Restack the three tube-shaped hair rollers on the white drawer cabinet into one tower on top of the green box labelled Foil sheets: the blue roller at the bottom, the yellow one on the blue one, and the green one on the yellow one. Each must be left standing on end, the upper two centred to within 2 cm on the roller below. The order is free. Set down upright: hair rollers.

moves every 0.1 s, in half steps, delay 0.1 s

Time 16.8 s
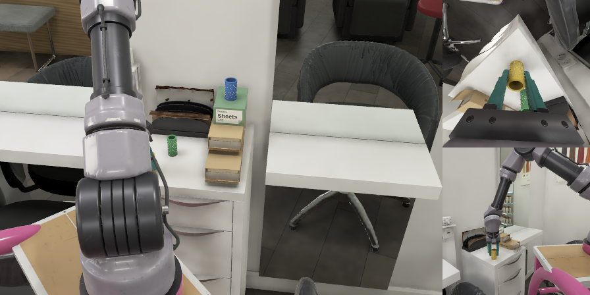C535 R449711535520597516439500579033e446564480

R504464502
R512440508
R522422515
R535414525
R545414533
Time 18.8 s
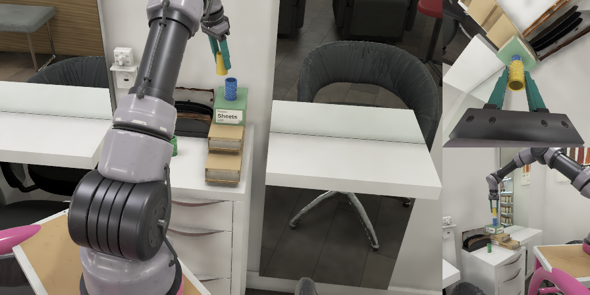C535 R503651577520597515439500579033e483560475

R518506514
R508504504
R502500500
hold
hold
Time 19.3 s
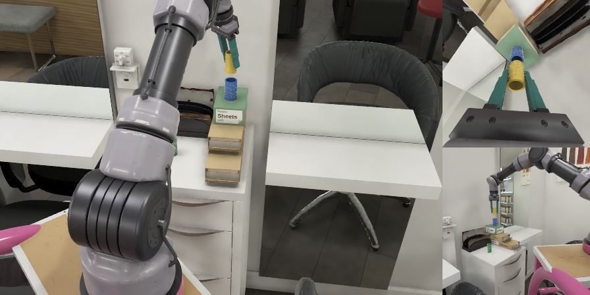C535 R508652581520597516439500579033e485565478

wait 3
R498496498
hold
hold
R500508498
R502522500
R502528500
R500526498
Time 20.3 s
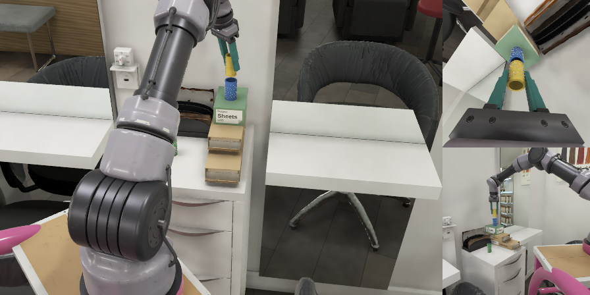C535 R508656582520597516439500579033e485566479

R500520498
R500512498
R498504498
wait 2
R500498498
hold
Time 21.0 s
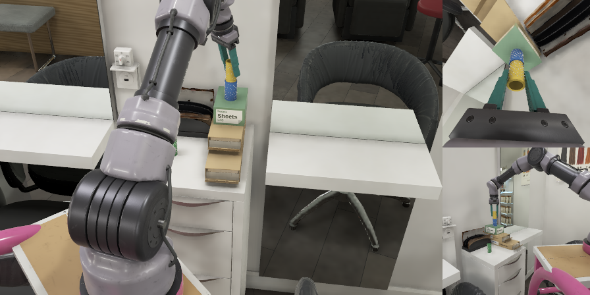C535 R508659582521597516439500579033e486567480

hold
R498498498
R498498498500500500537
hold
hold
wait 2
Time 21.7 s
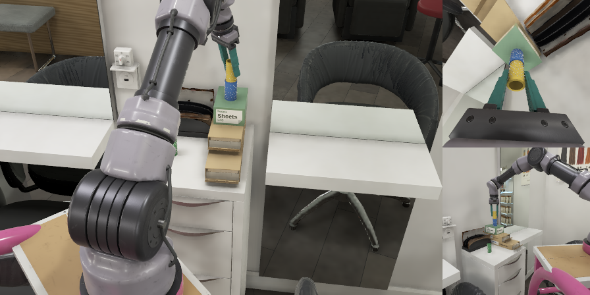C535 R508659582520597516439500579041e486567480

hold
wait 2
R486496486
R467494475
R443496462
R425506450
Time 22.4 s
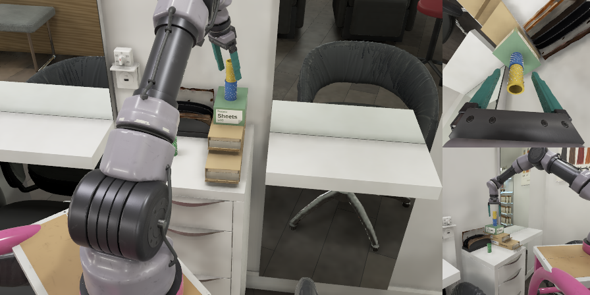C535 R505659579520597516439500579070e484564478

R413518446
R411530446
R411542450
R413548454
R417558458
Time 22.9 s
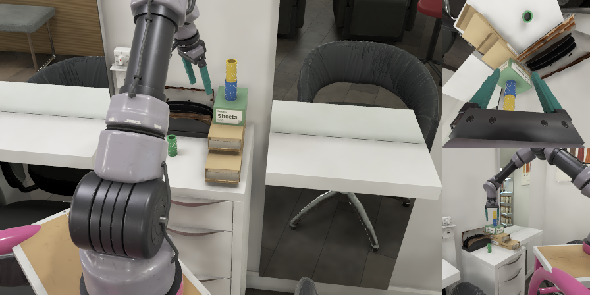C535 R483666566520597516439500579070e474555473

R421564460
R431574466e465518519
R443578472e469526525
R459574479e473530527
R476560487e479528523
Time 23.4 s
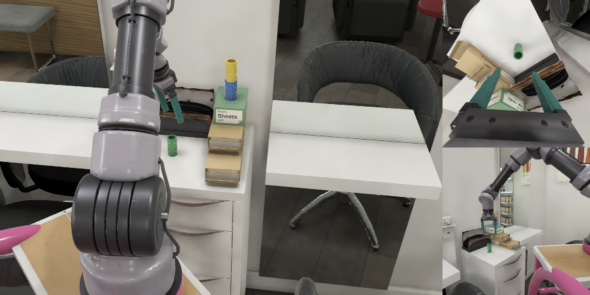C535 R463685557520597516439500579070e463558476

R490542492e488522518
R496526496e496516512
R498512498
hold
hold
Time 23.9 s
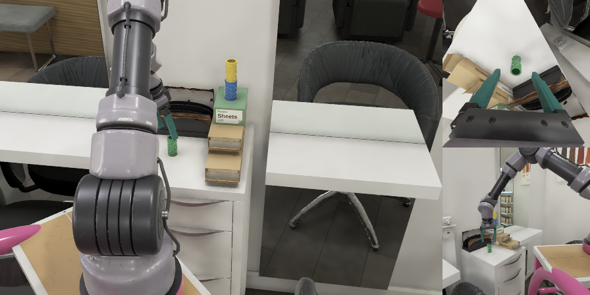C535 R460696555520597516439500579070e460563481

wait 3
R500498498
hold
hold
R504516502
R508536506
R512552508
R514556508
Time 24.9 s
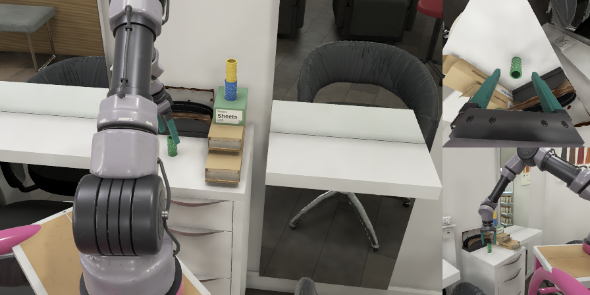C535 R461702556520597516439500579070e460566483

R512546506
R506530504
R502512500
R500502498
hold
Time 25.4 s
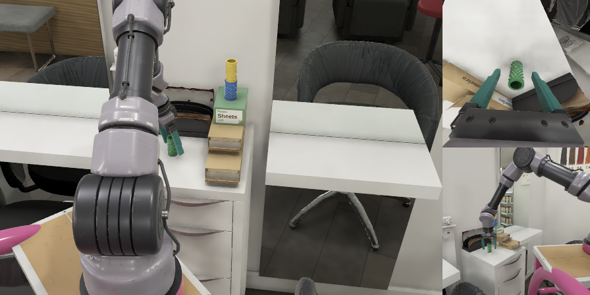C535 R464711558520597516439500579070e460574488

R500498498500500500460
R500496498500500500460
R500496498500500500460
R498496498502500500460
R500498498502500500488
hold
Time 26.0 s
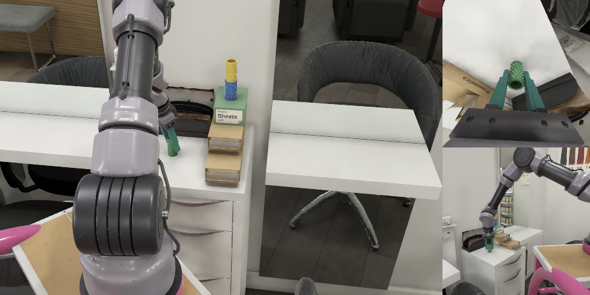C535 R464711558520597516439500579030e460574487

hold
hold
R500498498500500500490
hold
hold
